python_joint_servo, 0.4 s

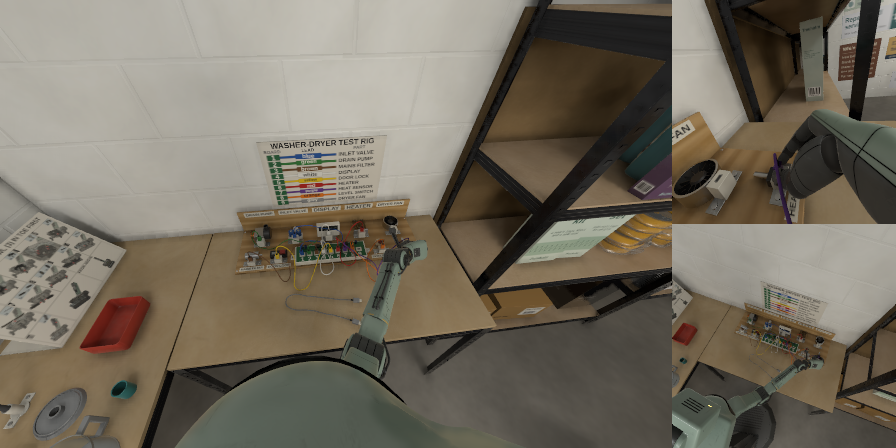R joints 41 23 70 -27 -41 89, 623 -521 880, 68 -20 -70, -24 -97 4, 1, tips 20 42 148, 21 71 149, 8 54 76, -14 52 67. Torso joints 685. Base. Head -17 46. Camera 107 -24 1667, 67 -20 -72, -29 -96 0
arm.servo_j([0.721, 0.399, 1.230, -0.468, -0.708, 1.562])
arm.gripper.move(0.001)
arm.move_thumb(0.020, 0.042, 0.148)
arm.move_index(0.021, 0.071, 0.149)
arm.move_middle(0.008, 0.054, 0.076)
arm.move_ring(-0.014, 0.052, 0.067)
torso.move(0.685)
base.move(0.000, 0.000, 0.000)
head.move(-0.296, 0.800)

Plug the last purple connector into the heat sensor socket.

arm.servo_j([0.720, 0.399, 1.217, -0.475, -0.698, 1.571])
arm.gripper.move(0.000)
arm.move_thumb(0.019, 0.062, 0.141)
arm.move_index(0.025, 0.052, 0.142)
arm.move_ring(-0.014, 0.051, 0.067)
